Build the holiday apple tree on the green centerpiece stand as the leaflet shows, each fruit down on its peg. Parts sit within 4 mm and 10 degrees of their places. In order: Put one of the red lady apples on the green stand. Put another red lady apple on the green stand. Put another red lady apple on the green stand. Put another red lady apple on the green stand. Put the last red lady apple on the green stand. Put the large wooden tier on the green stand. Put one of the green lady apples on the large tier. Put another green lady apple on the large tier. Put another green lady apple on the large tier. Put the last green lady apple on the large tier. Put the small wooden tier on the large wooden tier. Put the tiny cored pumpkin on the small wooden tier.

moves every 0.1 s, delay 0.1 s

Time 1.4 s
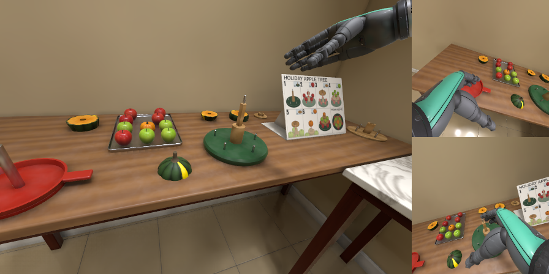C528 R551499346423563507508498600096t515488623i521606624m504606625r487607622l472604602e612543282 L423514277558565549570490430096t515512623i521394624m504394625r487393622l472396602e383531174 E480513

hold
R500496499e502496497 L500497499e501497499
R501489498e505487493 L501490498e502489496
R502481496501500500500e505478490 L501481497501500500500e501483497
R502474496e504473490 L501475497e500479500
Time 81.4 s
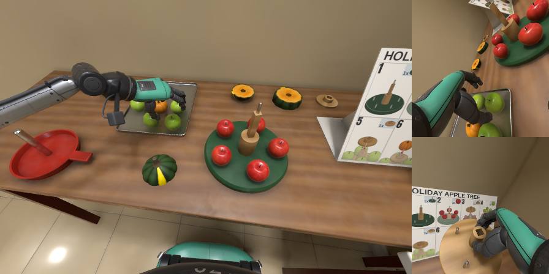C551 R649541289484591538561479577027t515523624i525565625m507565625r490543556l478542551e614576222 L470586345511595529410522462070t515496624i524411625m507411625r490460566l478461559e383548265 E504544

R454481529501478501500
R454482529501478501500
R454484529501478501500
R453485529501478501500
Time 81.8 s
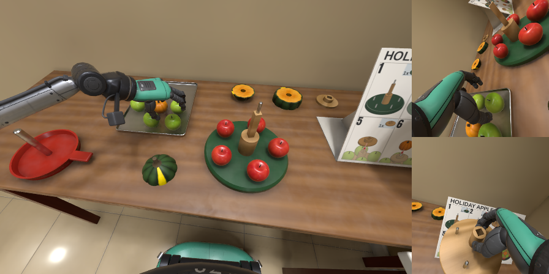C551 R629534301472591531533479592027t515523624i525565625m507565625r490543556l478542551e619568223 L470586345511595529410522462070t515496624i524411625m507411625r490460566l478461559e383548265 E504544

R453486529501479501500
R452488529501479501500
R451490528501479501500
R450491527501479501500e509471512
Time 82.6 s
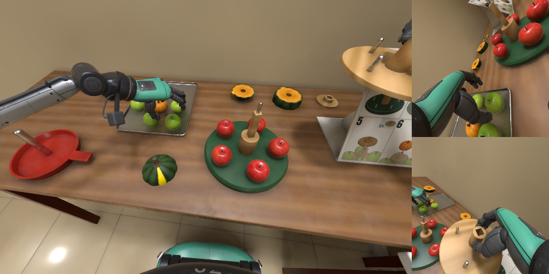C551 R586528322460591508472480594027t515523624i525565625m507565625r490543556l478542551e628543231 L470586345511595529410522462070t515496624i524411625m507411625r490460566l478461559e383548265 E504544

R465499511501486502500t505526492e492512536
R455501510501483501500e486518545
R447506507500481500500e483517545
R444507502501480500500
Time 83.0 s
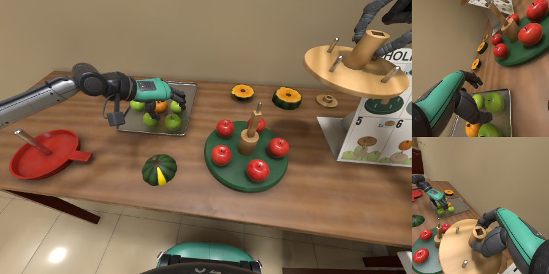C551 R569529326458591498451479585027t517523624i525565625m507564625r490543556l478542551e625544245 L470586345511595529410522462070t515496624i524411625m507411625r490460566l478461559e383548265 E504544

R445509496501479501500
R447511490500479501500
R450513487500480501500t502526492i497488496
R456512486500483500500
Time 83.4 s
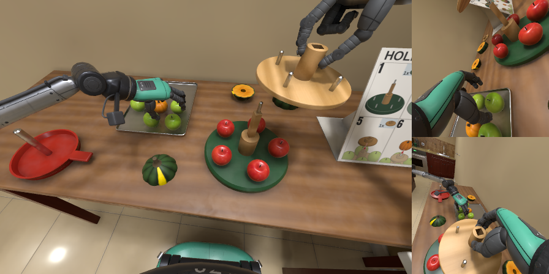C551 R545534323461591486428479566027t517523624i524566625m507564625r490543556l478542551e616550260 L470586345511595529410522462070t515496624i524411625m507411625r490460566l478461559e383548265 E504544

R464510488500486500500
R475507492500490500500
R485504495500494501500
R494501497500497501500t501526492
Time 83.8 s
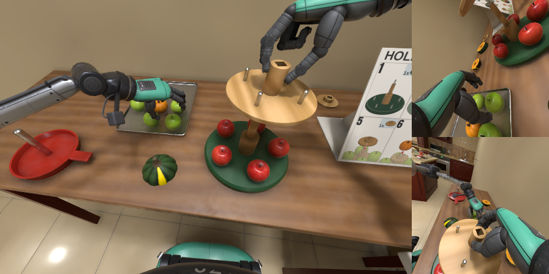C551 R532538318464591479417479551027t517523624i523566625m507564625r490543556l478542551e610554268 L470586345511595529410522462070t515496624i524411625m507411625r490460566l478461559e383548265 E504544

hold
hold
R500499500
hold
R498500501500500499500
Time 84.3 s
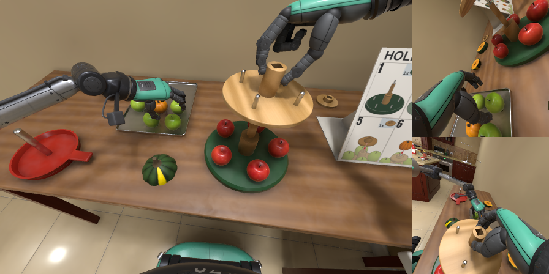C551 R531538318464591478416478550027t516523624i523566625m507564625r490543556l478542551e609554269 L470586345511595529410522462070t515496624i524411625m507411625r490460566l478461559e383548265 E504544

R498502501500500497500
R497503502501500497500
R497503501501500498500
R498504500t500526492
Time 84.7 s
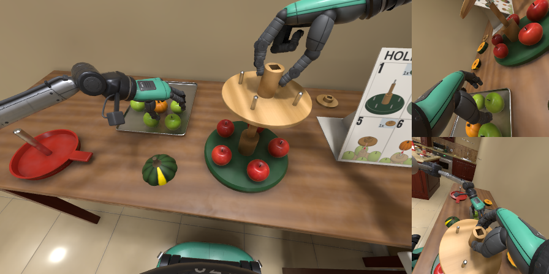C551 R530539319467592478415481550027t516523624i523566625m507564625r490543556l478542551e608554270 L470586345511595529410522462070t515496624i524411625m507411625r490460566l478461559e383548265 E504544

R500504500500500499500
R501505500
R500505500
R500505500
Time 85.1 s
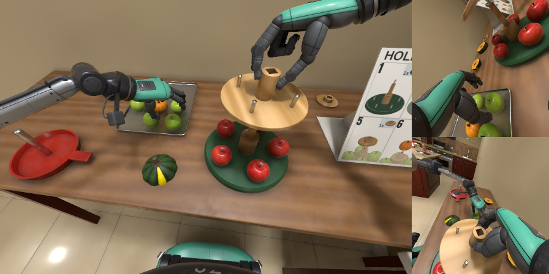C551 R530541319468592478415482549027t514523624i523565625m507565625r490543556l478542551e608554269 L470586345511595529410522462070t515496624i524411625m507411625r490460566l478461559e383548265 E504544

R500504500
R500504500
R500505499
R500505499
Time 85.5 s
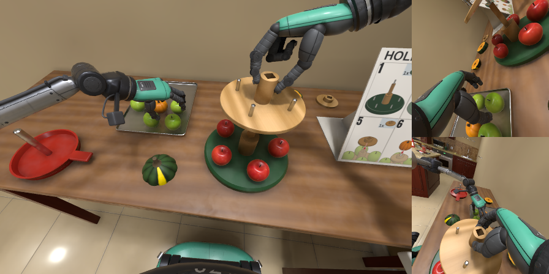C551 R529544319468592479415482549027t514523624i523565625m507565625r490543556l478542551e608556268 L470586345511595529410522462070t515496624i524411625m507411625r490460566l478461559e383548265 E504544

R500505500
R500505500
R500505500
R500504500t503526492i499489497
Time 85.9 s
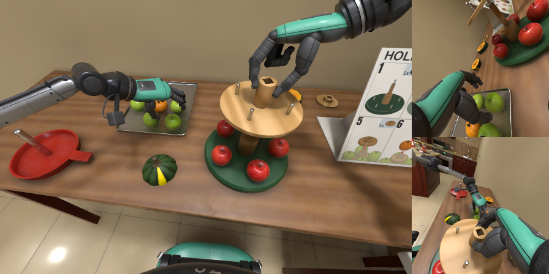C551 R529546319468592478415482549027t514523624i523565625m507565625r490543556l478542551e609557267 L470586345511595529410522462070t515496624i524411625m507411625r490460566l478461559e383548265 E504544

R500504499
R500505499
R501505500
R501505500
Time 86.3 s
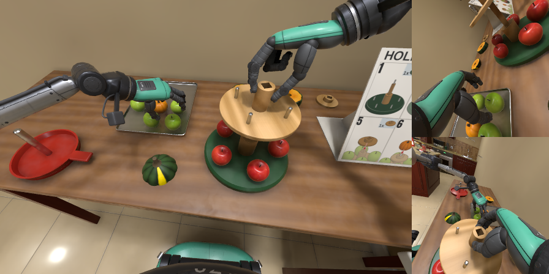C551 R529549319468592479415482549027t515523624i524566625m507565625r490543556l478542551e609558266 L470586345511595529410522462070t515496624i524411625m507411625r490460566l478461559e383548265 E504544

R500505500
R499505500
R500504500
R500504500
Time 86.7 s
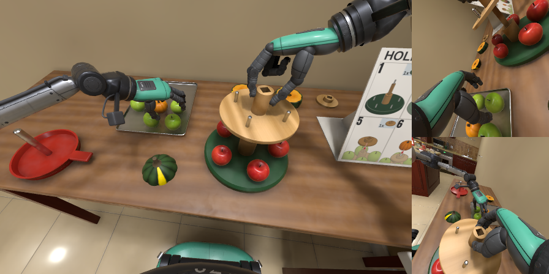C551 R530551319468592478415482549027t515523624i524566625m507565625r490543556l478542551e609559265 L470586345511595529410522462070t515496624i524411625m507411625r490460566l478461559e383548265 E504544

R500503500
hold
hold
R500503500
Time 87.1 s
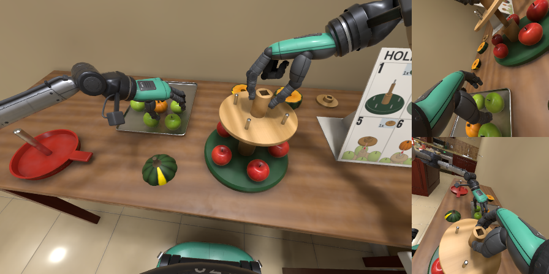C551 R530553319468592478415482549027t515523624i524566625m507565625r490543556l478542551e610559265 L470586345511595529410522462070t515496624i524411625m507411625r490460566l478461559e383548265 E504544

R500507500
R500511500
R500515500
R500518500
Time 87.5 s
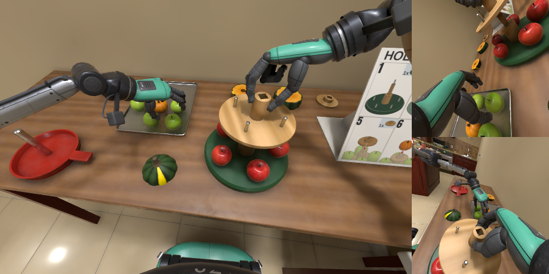C551 R530556319468592478415482549027t515523624i524566625m507565625r490543556l478542551e610561263 L470586345511595529410522462070t515496624i524411625m507411625r490460566l478461559e383548265 E504544

R500518500
R500517500
R500517500
R500515500e503502493
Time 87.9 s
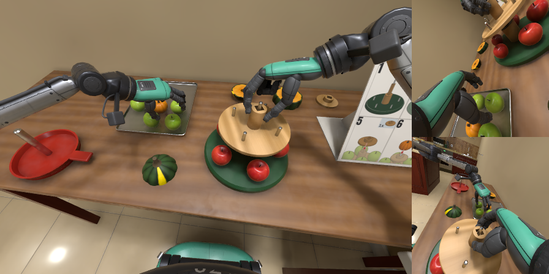C551 R530564319468592478415482549027t515523624i524566625m507565625r490543556l478542551e611563260 L470586345511595529410522462070t515496624i524411625m507411625r490460566l478461559e383548265 E504544

R500513500
R500509500
R500507500
R500504501
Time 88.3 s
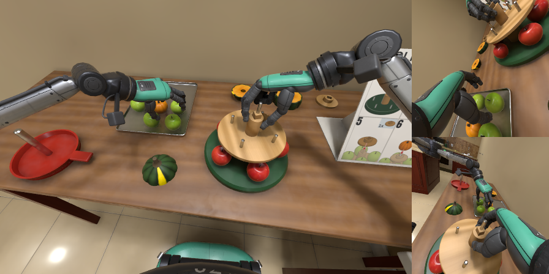C551 R529570319468592478415482549027t515523624i524566625m507565625r490543556l478542551e611565258 L470586345511595529410522462070t515496624i524411625m507411625r490460566l478461559e383548265 E504544

R500502500
hold
hold
R500500500t500513497i499494499m499494498 L499503500
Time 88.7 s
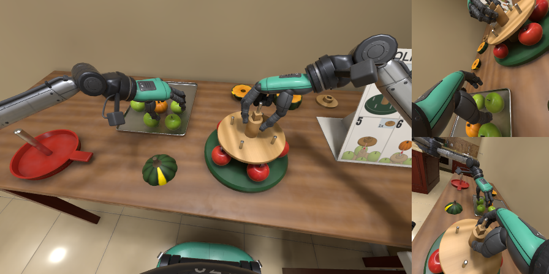C551 R530571319468592479415482549027t516523624i524566625m507565625r490543556l478542551e611565257 L470586345511595529410522462070t515496624i524411625m507411625r490460566l478461559e383548265 E504544

R500499500t499500500i500499500m500499500 L499507500
R500498500t500499500i500501500m500501500 L498512500
Rt500499500i500502500m501502500 L498516500
R500498500t500499500i500502500m500502500 L499519499
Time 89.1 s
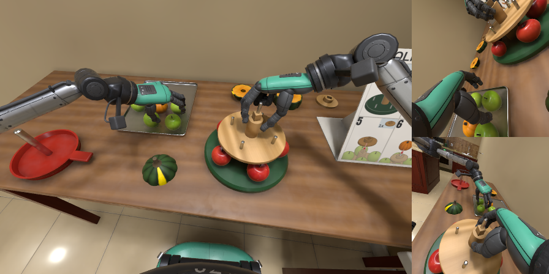C551 R530571319468592479415482549031t515521625i524567625m506566625r490543556l478542551e611565257 L469590345511595529410522462070t515496624i524411625m507411625r490460566l478461559e383549265 E504544

R500497500t500498500i500503500m500503500 L500519499t500497500i500503500m500503500
R500494500t500493500i500508500m500510500r500498504l500499503 L500515500t500495500i500505500m500505500
R501491501500501500500t500499500i500503500m500504500l500498504 L500509500t500495500i500505500m500505500
R505489504500505500500t500496500i499506500m500507500r501497504l501497504 L500505500t500495500i500505500m500505500
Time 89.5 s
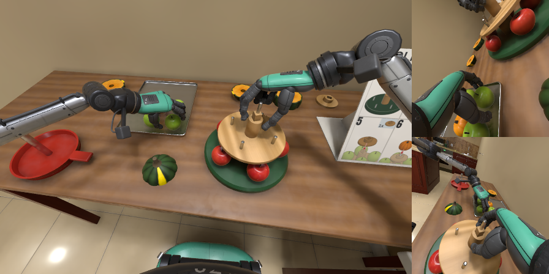C551 R530569319468592479415482550042t515516625i524573625m507573625r490542558l478541553e611565258 L469597345511595529410522462063t515492624i524415625m506415625r490460566l478461559e383551264 E504544

R510489507499509500500i499506500m500505500r500499505l501498503 Lt500496500i500505500m500505500
R515493511499514500500l501499503 Lt500496500i500505500m500505500
R519498515499519499500r500501503 Lt500496500i500505500m500505500
R522502518499522499500r500500502l501500502 Lt500496500i500505500m500505500
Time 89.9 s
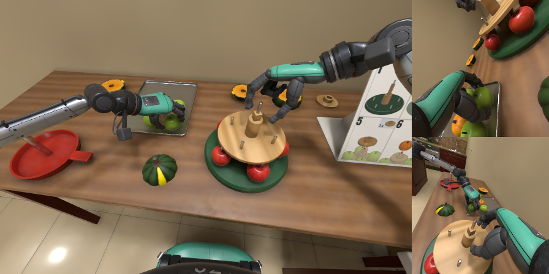C551 R534565323465592483424483563050t515514625i523579625m507579625r490540563l479538557e613562257 L469598345511595529410522462052t515487624i524421625m506420625r490460566l478461559e383552264 E504544

R523505520499524499500r500500502 Lt500501500i500505500m499500500
R523507522498525499500 Lt500497500i499501500m500501500
R522506523498525499500r500500501l500501501 Lt500490499i499502500m500504499r500500498l501499498
R521506524499525499500 Lt501484498i499505499m500507498r500500497
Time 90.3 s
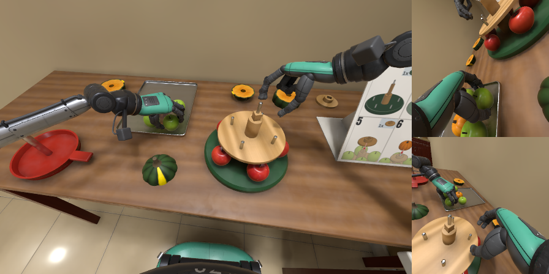C551 R544568332462592494451486586050t515514625i523579625m507579625r490540565l479538559e618559251 L469598345511595529410522462050t515487625i524423626m506422625r490460566l478461559e383552264 E504544

R521506525499525499500 Li499506499r500500497l501499497
R520506525499525499500 Lt501485498i499508499m500509498r500500497
R520506526499526499500 Lr500500497l501500498
R520506526499526499500 Lr500500497l500500498
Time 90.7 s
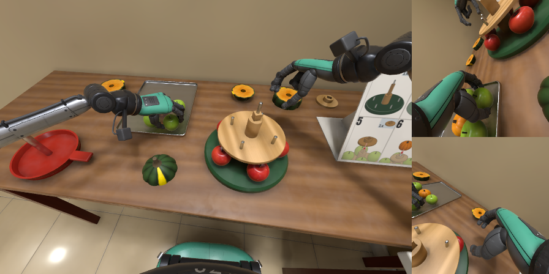C551 R553570344463593506486488598050t515514625i523579625m507579625r490540566l479539559e619558250 L469598345511595529410522462047t516485624i523424625m506423625r490459562l479460556e383552264 E504544

R520506527498525499500 Li500507499r500500497l500500498
R521507527498525499500
R521507527499525499500 Lt500484498m500507499r500499497l500499498
R521507526499526499500
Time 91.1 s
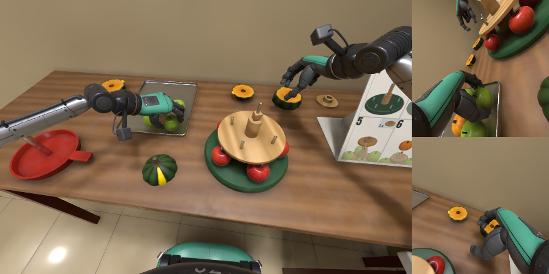C551 R563573356468593516523491597050t515514625i523579625m507579625r490540566l479539559e615560255 L469598345511595529410522462046t516485624i524424625m506423625r490460559l479460554e383552264 E504544

R522508526498526499500
R524508526498525499500 Lm500508498r500499499l500499499
R525509525498525499500
R526509523498526499500
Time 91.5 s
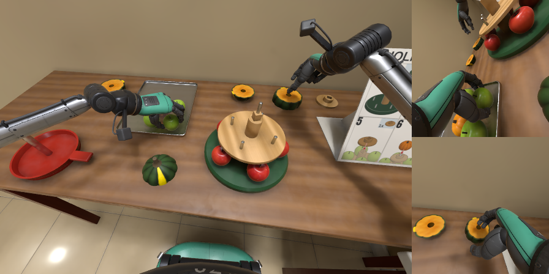C551 R573577367476594524556493582050t515514625i523579625m507579625r490540566l479539559e609562263 L469598345511595529410522462046t515485624i524424625m506423625r490458557l478459552e383552264 E504544

R527510522498526499500e484497521 Lr499499499l500500499
R530510520498525499500
R532511518498525499500
R533513515498525499500
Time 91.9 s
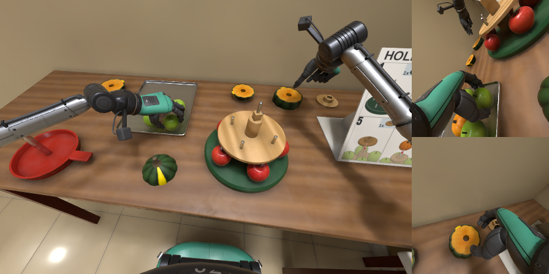C551 R586581376486595529583495556050t515514625i523579625m507579625r490540566l479539559e603561271 L469598345511595529410522462046t515485624i524424625m506423625r490457556l478458551e383551264 E504544

R534513512498525499500
R536513508498526499500
R537514505498526499500
R537514502498525500500
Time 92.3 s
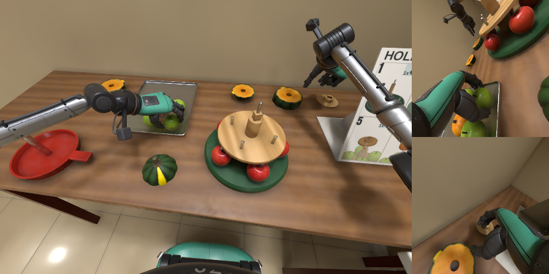C551 R602587381498596529598496522050t515514625i523579625m507579625r490540566l479539559e595560278 L469598345511595529410522462046t515485624i524424625m506423625r490457556l478459551e383551264 E504544

R536514500498524500500
R533512498498522500500
R527510497498519499500
R519507497499514499500
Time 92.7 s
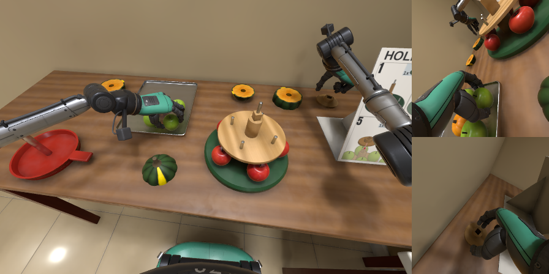C551 R617592381507596525599496488050t515514625i523579625m507579625r490540566l479539559e588554285 L469598345511595529410522462046t515485624i524424625m506423625r490457556l478459551e383551264 E504544

R512505498500509500500
R506502499500504500500
hold
hold
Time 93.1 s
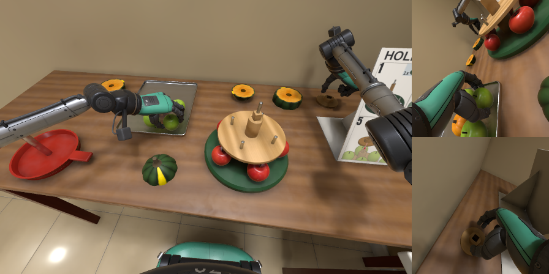C551 R622594380510597524597496477050t515514625i523579625m507579625r490540566l479539559e583549289 L469598345511595529410522462046t515485624i524424625m506423625r490457556l478459551e383551264 E504544

hold
L500494499
L502488499
L508481498500503500500
L517477497500506500500e505496511
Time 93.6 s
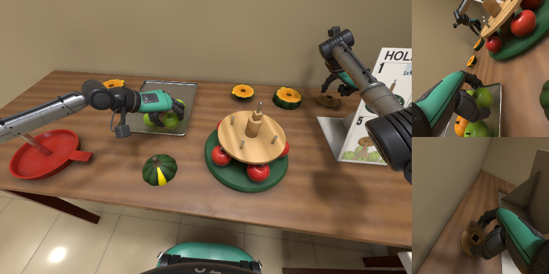C551 R622594380510597524597495477050t515514625i523579625m507579625r490540566l479539559e583549289 L470594345511595529410522462046t515485624i524424625m506423625r490457556l478459551e383551264 E504544

R500500500 L527473495500510500500
L536470493500513500500
L543470493500515500500
L547470494500516500500
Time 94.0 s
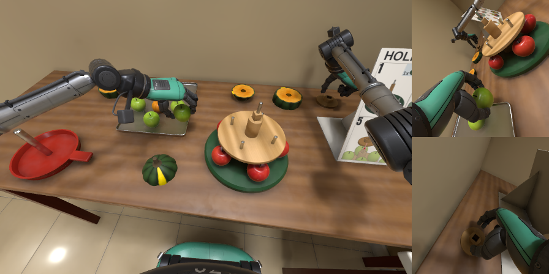C551 R622595380510597524597495477050t515514625i523579625m507579625r490540566l479539559e583549289 L483583343516595527405522477046t515485624i524424625m506423625r490457556l478459551e387551271 E504544

L548471493500517500500
L548471492500517500500
L549473492500517500500t502485498e538495532
L550476490501517500500e541492530
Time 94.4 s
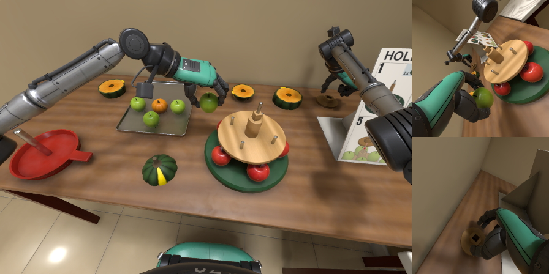C551 R622594380510597524597495477050t515514625i523579625m507579625r490540566l479539559e583549289 L504571339521595522402522501046t515485624i524424625m506423625r490457556l478459551e401552286 E504544

L550481488501517499500e543494526
L549485486500517499500e543495521
L544491484500515500500
L537496485500512500500
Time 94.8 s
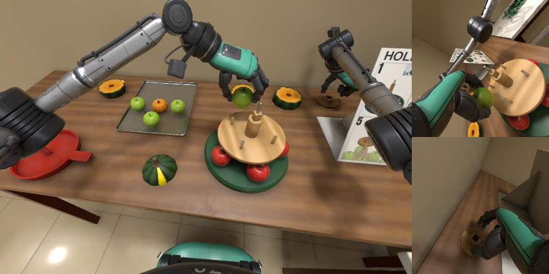C551 R622595380510597524597496477050t515514625i523579625m507579625r490540566l479539559e582549289 L526563334527595516406522526046t516485625i524424625m506423625r490457556l478459551e419549297 E504544

L527499489500508499500
L517500492500505499500t500485498
L507500495
L501500498501501500500
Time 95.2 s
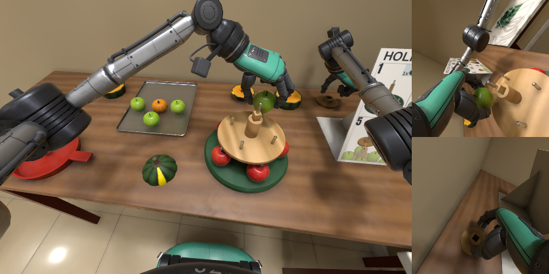C551 R622595381510597524597496477050t515514625i523579625m507579625r490540566l479539559e582549289 L536563330528595512410522537046t516485625i524424625m506423625r490457556l478459551e431549301 E504544

L500500500
hold
hold
L500501500
L501502500t499485498
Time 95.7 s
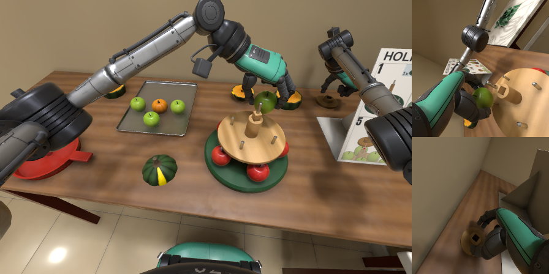C551 R622595381510597524597496477050t515514625i523579625m507579625r490540566l479539559e582549289 L536563330528595513410522537046t516485625i524424625m506423625r490457556l478459551e431549301 E504544

L501503501
L502504501
L501505500
L500505499
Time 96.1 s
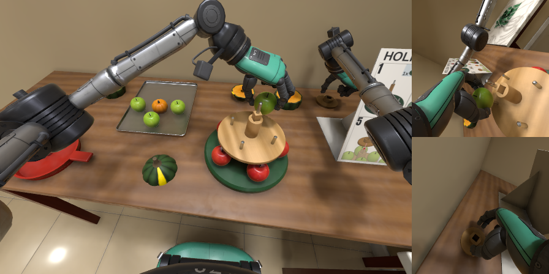C551 R622595381510597524597496477050t515514625i523579625m507579625r490540566l479539559e582549289 L537565330528595513410522537046t515485625i524424625m506423625r490457556l478459551e432550301 E504544

L500504500
L500504500
L500505500
L500505500
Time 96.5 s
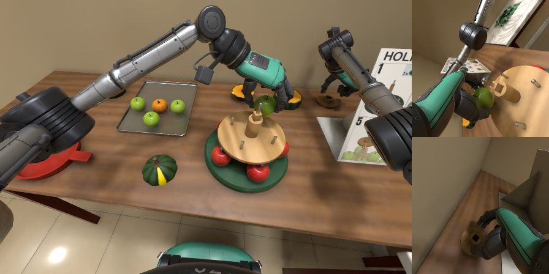C551 R622595381510597524597496477050t515514625i523579625m507579625r490540566l479539559e582549289 L537567330528595513410522537046t515485625i524424625m506423625r490457556l478459551e432551300 E504544

L500504500
L500504499
L500505499
L501505499
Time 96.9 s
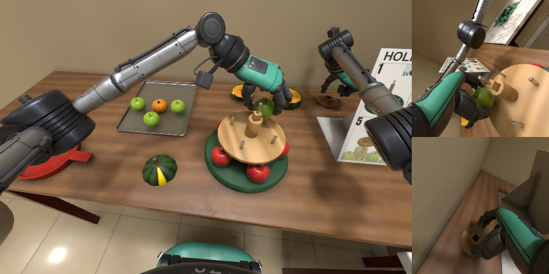C551 R622595381510597524597496477050t515514625i523579625m507579625r490540566l479539559e582549289 L537569330528595513410522537046t515485625i524424625m506423625r490457556l478459551e432552300 E504544

L501504499
L501504499
L500505499
L500505499
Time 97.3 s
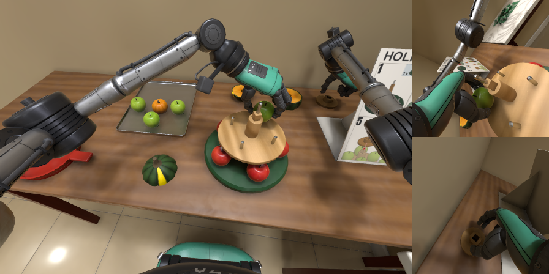C551 R622595381510597524597496477050t515514625i523579625m507579625r490540566l479539559e582549289 L537572330528595513410522537046t515485625i524424625m506423625r490457556l478459551e432553300 E504544

L500504500
L500503500
hold
hold
